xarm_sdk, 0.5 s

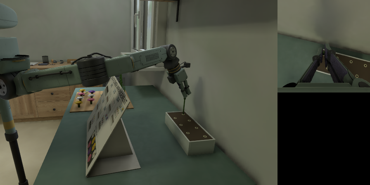R 989 32 184, 53 12 -84, 23 -97 0, 4. Base. Camera 565 -778 465, 20 93 -31, 98 -21 2
arm.set_servo_cartesian([989.0, 31.7, 183.6, 179.8, -32.6, 13.2])
arm.set_gripper_position(30)
base.move(0.0, 0.0, 0.0)

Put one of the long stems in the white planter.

arm.set_servo_cartesian([988.9, 32.0, 181.1, 179.8, -32.3, 13.2])
arm.set_gripper_position(200)
base.move(-0.1, -0.1, 0.0)
